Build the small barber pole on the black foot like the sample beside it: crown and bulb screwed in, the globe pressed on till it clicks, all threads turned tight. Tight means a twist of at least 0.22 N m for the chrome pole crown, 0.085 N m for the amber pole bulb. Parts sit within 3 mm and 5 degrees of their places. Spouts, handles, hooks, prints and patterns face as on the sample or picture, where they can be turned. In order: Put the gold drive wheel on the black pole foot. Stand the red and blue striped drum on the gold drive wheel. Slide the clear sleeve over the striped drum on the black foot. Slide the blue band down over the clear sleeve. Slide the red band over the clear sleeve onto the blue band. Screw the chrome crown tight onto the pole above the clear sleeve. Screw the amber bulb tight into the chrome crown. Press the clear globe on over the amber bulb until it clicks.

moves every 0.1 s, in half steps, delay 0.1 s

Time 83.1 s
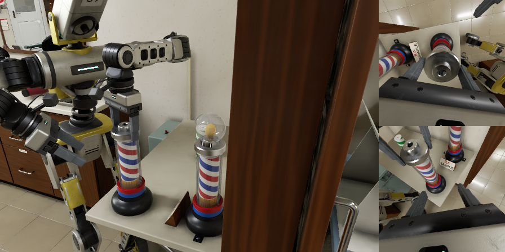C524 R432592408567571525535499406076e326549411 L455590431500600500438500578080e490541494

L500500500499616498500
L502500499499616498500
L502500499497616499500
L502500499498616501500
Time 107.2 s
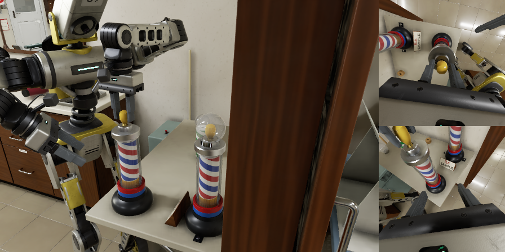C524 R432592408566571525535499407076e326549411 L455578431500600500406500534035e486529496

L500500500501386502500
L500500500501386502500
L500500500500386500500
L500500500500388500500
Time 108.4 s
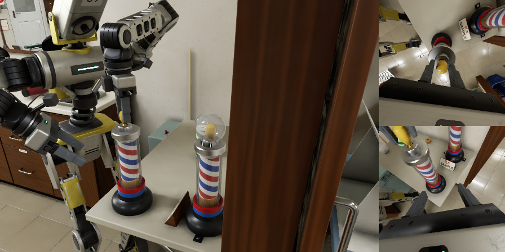C524 R432592408566571525535499407076e326549411 L455578431500600500556500417035e478516499

hold
hold
L500500500500520500486
L500500500500544500500
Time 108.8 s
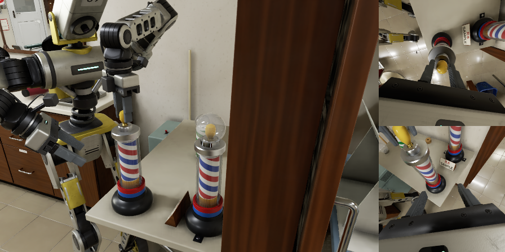C524 R432592408566571525535499407076e326549411 L455578431500600500565500424035e478515499

L500500500500574500500
L500500500500598500500
L500500500500610500500
L500500500500614500500
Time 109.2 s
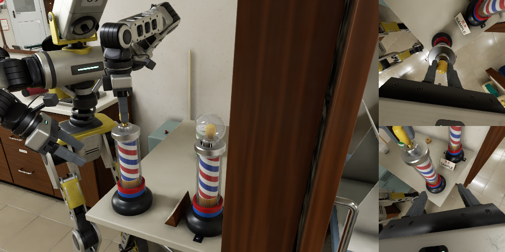C524 R432592408566571525535499407076e326549411 L455578431500600500519500402025e481518498

L500500500497614499500
L500500500498614501500
L500500500500614500500e509516495
L500500500500614500500
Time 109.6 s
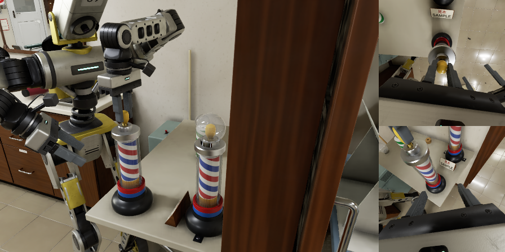C524 R432592408566571525535499406076e326549411 L455578431500600500440500420025e484523497

L499500498500614500500
L499500498500614500500
L499500498498614501500
L499500498500614500500
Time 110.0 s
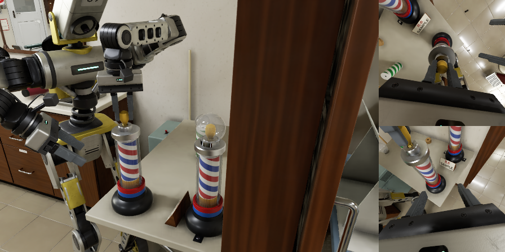C524 R432592408566571525535499407076e326549411 L455578431500600500400500492025e486527496

L499500498500614500500
L499500498498614501500
L499500498498614501500e504510498
L499500498500614500500
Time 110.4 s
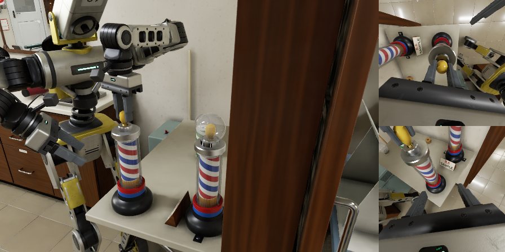C524 R432592408566571525535499406076e326549411 L455578431500600500428500569025e487531495

L499500498500614500500
L499500498498614501500
L497500499500614500500
L497500499500614500500
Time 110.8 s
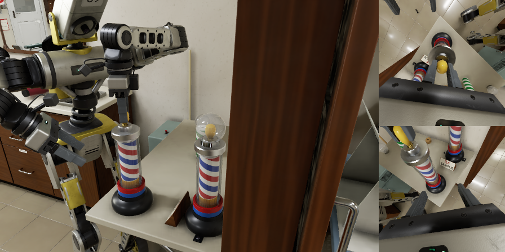C524 R432592408566571525535499406076e326549411 L455578431500600500504500600025e488534495

L498500501498614501500
L500500500500614500500
L498500501500614500500
L498500501500614500500
